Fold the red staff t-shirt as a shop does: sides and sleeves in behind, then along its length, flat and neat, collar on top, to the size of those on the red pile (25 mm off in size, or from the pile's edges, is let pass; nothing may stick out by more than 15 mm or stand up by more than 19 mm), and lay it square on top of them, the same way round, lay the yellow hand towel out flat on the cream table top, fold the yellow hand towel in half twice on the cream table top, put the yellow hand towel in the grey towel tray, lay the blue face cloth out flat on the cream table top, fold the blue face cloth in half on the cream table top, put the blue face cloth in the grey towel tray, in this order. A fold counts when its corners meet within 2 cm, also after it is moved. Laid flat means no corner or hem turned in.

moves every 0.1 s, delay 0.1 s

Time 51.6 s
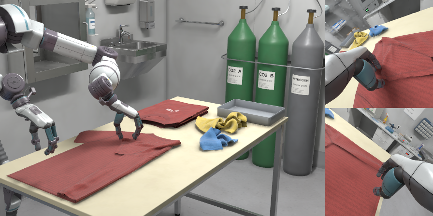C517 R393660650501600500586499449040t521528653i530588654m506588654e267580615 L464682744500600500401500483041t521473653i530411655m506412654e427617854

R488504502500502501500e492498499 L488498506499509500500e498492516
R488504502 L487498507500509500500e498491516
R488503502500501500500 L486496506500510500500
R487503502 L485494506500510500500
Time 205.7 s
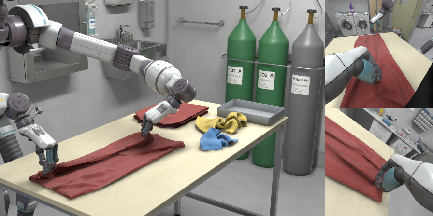C517 R396678644500600500581500441000t522554651i530572654m505568653e272589615 L485673728460586530556497583000t520451653i526439654m505438655e457608816

hold
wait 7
R500501500 L501502499
R501502499 L502504498
R502503499 L503506496
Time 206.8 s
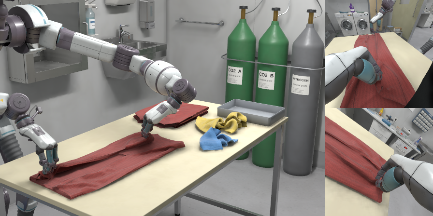C517 R396678644500600500581500441000t522554651i530572654m505568653e272589615 L485673728460586530556497583000t520451653i526439654m505438655e457608816

R503504498 L504508495
R503505498 L505509494500499499500
R502505499 L505509494
R502503499 L503506496
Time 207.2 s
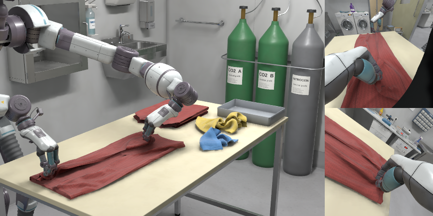C517 R397680643500600500581500441000t522554651i530572654m505568653e273590615 L487676726460586530556497583000t520451653i526439654m505438655e457609812

R501502499 L502504497
L502502499
R500501500
L500500500
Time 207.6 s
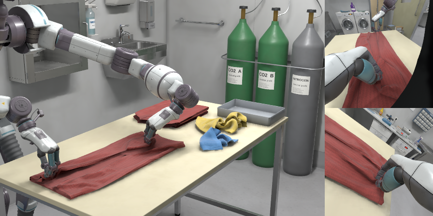C517 R397681643500600500581500441000t522554651i530572654m505568653e274591615 L488678724460587530555497583000t520451653i526439654m505438655e456610809

hold
hold
Rt502516493i500485494m501496498 Lt505475490i502515493m502509495
Rt501503498i500494497m501503500 Lt503489496i503503498m501499498
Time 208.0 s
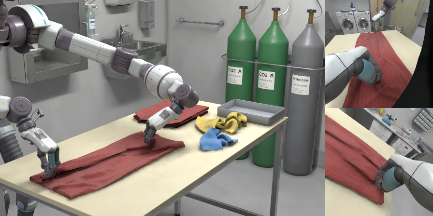C517 R397681643500600500581500441000t522554651i530572654m505568653e274591615 L488678724460587530556497583000t520451653i526439654m505438655e456610809

R501500499t499486502i500506500m500512501 L501500499499501500500t502507500i503488501m501489499
Rt499479502i500511500m500514501 L501501499t502515501i502484501m501483500
R502500498t499479502i500513501m500511501 Lt502517501i502481501m501484500
Rt500490501i500507501e503498500 L500501499500500501500t500509500i501488500m500491500
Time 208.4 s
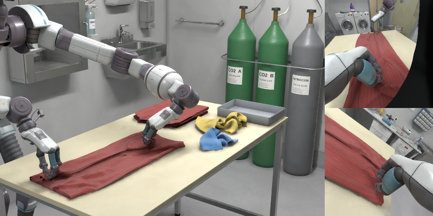C517 R398681643500600500581500441021t522538652i530580654m506580654e274591615 L488679724460587529556498583015t521461653i528427655m506424654e456610808

R502500499i500502500 L501500498t500502500i501495500
R502500498 L502500498
R503499498i500499500 L503500499
R503498498 L503499498m500501500
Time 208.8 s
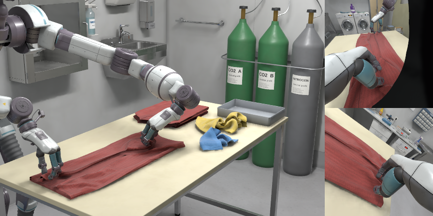C517 R399681642500600500581500441031t522532653i530584654m506583654e275590615 L489679723460587529556498583027t521466653i530419655m506418654e456610806

R503498498 L504498497
R503497498 L504497498500500499500
R503493498 L501492499498500497500
R502487499 L499485500495500494500
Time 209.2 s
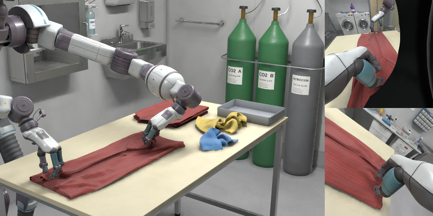C517 R400680641500600500581500441030t522532653i530583655m506583654e276590615 L490678722460587529556498583026t521466653i530419655m506419654e456610804

R500481500 L499478502493500490500
R499478500e497489499 L499475502491500488500e506486541
R500481500e498489499 L498478502492500490500
R501487500e499493499 L498484501494500492500
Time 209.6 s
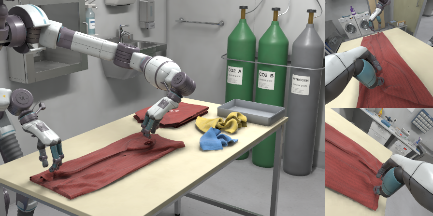C517 R400672641500600500581500441030t522532653i530583655m506583654e275587615 L490669722474595520556498583026t521466653i530419655m506419654e458606818

R501494500 L499492500496500496500
hold
L501500500
hold
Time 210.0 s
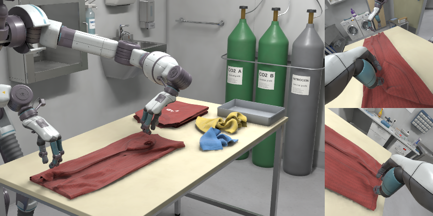C517 R401669641500600500581500441030t522532653i530583655m506583654e274585615 L490666722480597515556499583026t521466653i530419655m506419654e459604825

Rt500502500i500498500m500499500 L499500500t500501500i500499500m500498501
R499500500500499500500t500503500 L493501502498500498500t500505500i500495500m500494501
Rt500508499i500495499m500498500 L486504504496500495500t500508500i500492500m500491500
R499500500500497500500t500501500i500499500m499500500 L477506508495499492500t500510500i500490500m500490500
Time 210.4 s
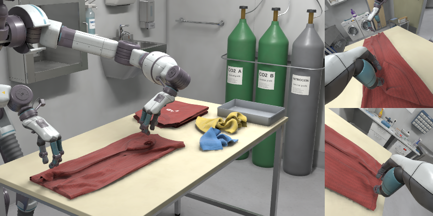C517 R400669641500600500581500442027t522535653i530581655m506582654e274585615 L488666723482597514556499583033t521468653i530416655m506415655e458604827

R499499501500495500500i500501500m500499500 L470507510494499490500t500510500i500490500m500490500
R499499501500494500500 L468509511494500492500
R499500500500493500500 L470511510495500494500e493501533
R499501500500492500500 L475514509497500497500e494501525
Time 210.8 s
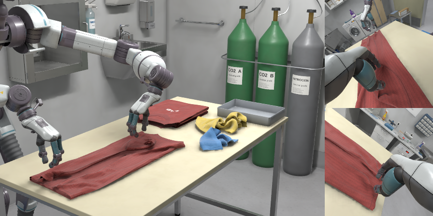C517 R400669641500600500586500448025t522535653i530581654m506581654e273584615 L477670726495600506555498583054t521479653i530404655m506404655e456606843

R499501500500491500500 L479516509e494504518
R498500500500490500500 L483518508e494506513
R498499500500489500500 L488517506e496506507
R498499500500487500500 L496515503e497507502
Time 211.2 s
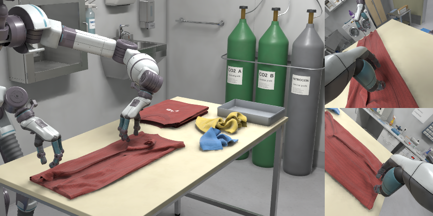C517 R399669641500600499592500461026t522535653i530581654m506581654e270583615 L468677730497600504555498583055t521480653i530404655m506403655e453607851

R498500501501486500500 L502511499e499505497
R498500501501486500500 L506506495e501502494
R498500501500486500500 L508503493
R498500501500485500500 L510500491
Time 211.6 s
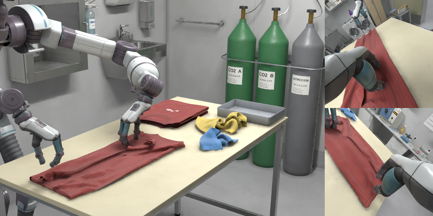C517 R398669642500600500598500481026t522535653i530581654m506581654e267581615 L469681729496600504555499583055t521480653i530404655m506403655e453609851

R497500501501485500500 L512499490
R497500501501484500500 L514500489
R498500500500484500500e500490499 L515500487
R498500500500484501500 L516500487
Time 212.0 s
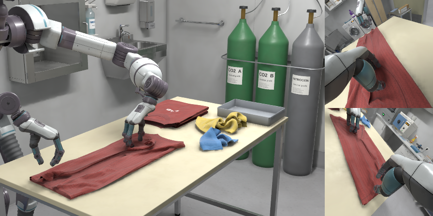C517 R397669642500600500600500505026t522535653i530581654m506581654e266579615 L474681725496600504555499583055t521480653i530404655m506403655e454610845

R498499501500484501500 L516501487
R498499501500484500500 L516501487e503498482
R497501502501484500500 L514501487
R497500501501484501500 L514499488
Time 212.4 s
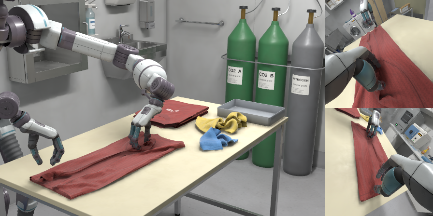C517 R396669643500600499596500529026t522535653i530581654m506581654e267576615 L481681719496600504555499583055t521480653i530404655m506403655e455611837

R498500501500484501500 L514500488
R499500501500484500500 L515500487
R498500502500485500500 L515501486
R497500501500486500500 L514501487
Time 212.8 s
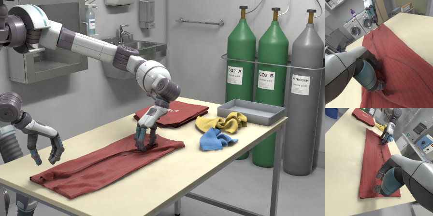C517 R395669643500600499586500551026t522535653i530581654m506581654e269577614 L488681713496600504555499583055t521480653i530404655m506403655e456611829

R498500501500486500500 L513500487
R498500500500487501500e508500499 L513500488
R498500500500488501500 L512500489e501496483
R499500501500489501500 L510500491
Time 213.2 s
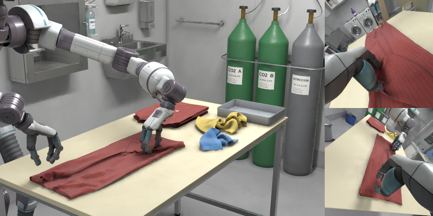C517 R394669644500600499574501567026t522535653i530581654m506581654e271579614 L493682708496600504555499583055t521480653i530404655m506403655e456612820

R499499501500490500500 L507498492
R498501501500492500500 L504496494
R498500500500493500500 L504488495
R499499500500494501500 L503481495
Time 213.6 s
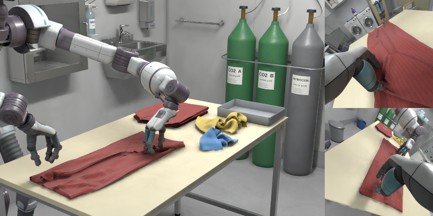C517 R394669644500600499564501577026t522535653i530581654m506581654e273580614 L496680705496600504555499583055t521480653i530404655m506403655e457610814

R500500501500495501500 L502477496
R500500501500496500500 L502480497
L502485499
L501492499
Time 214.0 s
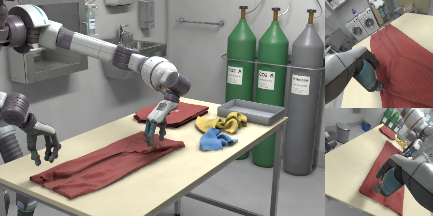C517 R394669644500600499558501581026t522535653i530581654m506581654e275581614 L497671703496600504555499583055t521480653i530404655m506403655e458607813

hold
hold
hold
R500501500 L497499497t500496500i500502500m500502500
L493498493499500500500t500492500i500506500m500506500e501497499
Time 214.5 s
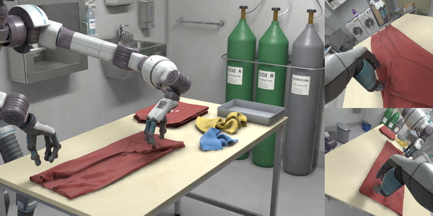C517 R394669644500600499559501581026t522535653i530581654m506581654e275581614 L498670703496600504555499583055t521480653i530404655m506403655e458606813

L488497487499501499500t500489500i500509500m500509500
R499501500 L484496482t500490500i500510500m500510500
L478496476499501499500t500496500i500506500m500506500
R499502500 L475495472t500497500i500505500m500506500
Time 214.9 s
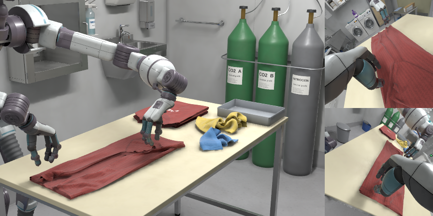C517 R393669644500600499559501581026t522535653i530581654m506581654e275581614 L493669698497600503556499583036t521469653i530413655m506413655e458605811

L472494469499501499500t500495499i500504499m500503499e499498485
R500502500 L470493467499501499500t500499500i500502500m500502500e499497482
R499502500 L468493465499501499500t500498499i500502499m500502499e497498480
R499503500 L468494464499501499500t500501500i500500501m500501500e496500478
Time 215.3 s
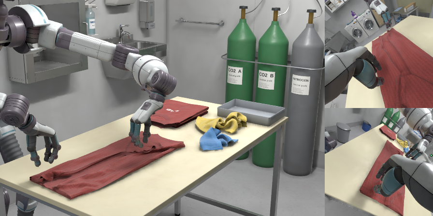C517 R393670644500600499559501581026t522535653i530581654m506581654e275581614 L481666685499600502557499582026t522465653i530418654m506418654e457605805

R499503500 L468494464498501499500e496500477
R499503500 L469496466i500499500m500499500e496500477
R500502500 L471497468e495499477
R500503500 L473498470
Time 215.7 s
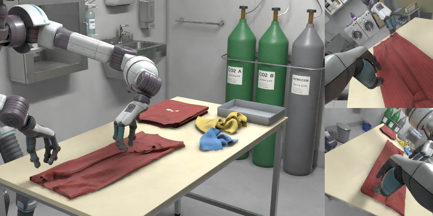C517 R393671644500600499559501581026t522535653i530581654m506581654e275581614 L468664669500600501558499581026t521466653i530418655m506419654e456605795

R499503500500499501500 L475499472
R499503500 L475502473
R500502500500500500500 L473504472
R499502500 L472505471e491500475
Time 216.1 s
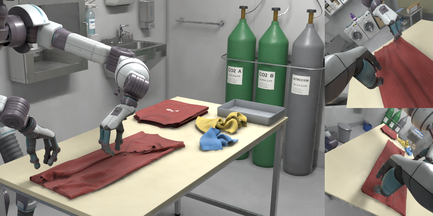C517 R393672644499600499558501582026t522535653i530581654m506581654e276582614 L455664655500600501558500581027t521466653i530418654m506418654e452606782

R499502500 L471506470e490500474
R499503500 L472507469499500499500e488502473
R499503500 L472509470e487504473
R500502500 L472508470e486503473
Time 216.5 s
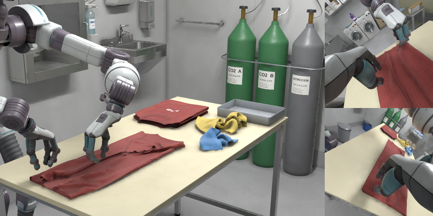C517 R392673644499600499558501581026t522535653i530581654m506581654e275582614 L444667643500600501558499581027t521466653i530418654m506418654e448606773

R500502501 L473509472
R499502500 L474508473
R499502500 L477508476
L479507478
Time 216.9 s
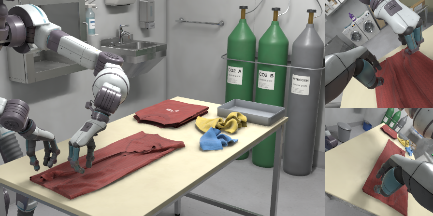C517 R392674644499600499558501581026t522535653i530581654m506581654e275583614 L431671629500600501558499581027t521466653i530418654m506418654e439608758

R500501500 L483507482
R500501500 L486506485e490499485
L490504490
L494501494
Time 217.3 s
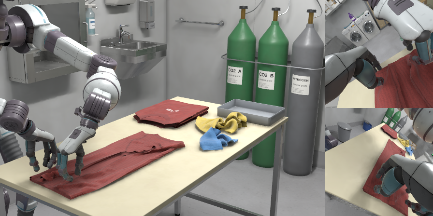C517 R392675644499600499558501581026t522535653i530581654m506581654e275583614 L424674622500600500558500581027t521466653i530418654m506418654e435609752

hold
R500501500 L499500499
hold
hold
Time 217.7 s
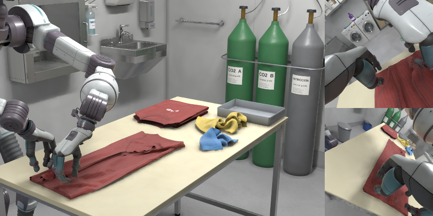C517 R392675644499600499558501581026t522535653i530581654m506581654e275583614 L423674621501600500558500581027t521466653i530418654m506418654e434609751

R500502500 L500503500
R499505501 L501506500
R499509501 L500511500
R499511500 L500513499
